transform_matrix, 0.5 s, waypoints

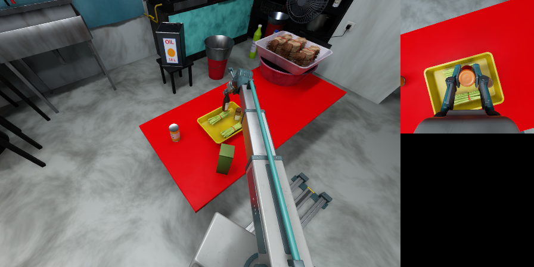R 818 477 236, 33 42 -85, 79 -62 0, 25. Base. Camera 18 207 925, 51 30 -81, 51 -86 0
matrix: 0.522 0.787 0.329 0.818 0.668 -0.616 0.417 0.477 0.531 0.002 -0.848 0.236; gripper: 0.025
base: 0.000 0.000 0.000

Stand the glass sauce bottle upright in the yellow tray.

matrix: 0.313 0.930 0.194 0.661 0.790 -0.368 0.491 0.489 0.528 0.000 -0.849 0.223; gripper: 0.017
